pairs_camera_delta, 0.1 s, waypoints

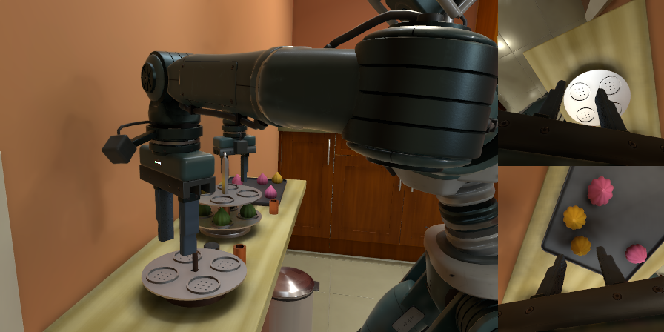R -40 36 1087, 0 98 21, 87 -10 49, 47. L -97 96 514, -2 97 22, -66 -18 73, 46. Base. Camera 1188, 1 -98 -21

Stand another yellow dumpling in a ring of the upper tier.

R: position x=+0 y=+10 z=+2 rotation rx=+0.1 ry=-0.2 rz=+0.0 | L: position x=-1 y=-1 z=+1 | base forward=+0 left=+0 turn_left=+0.0
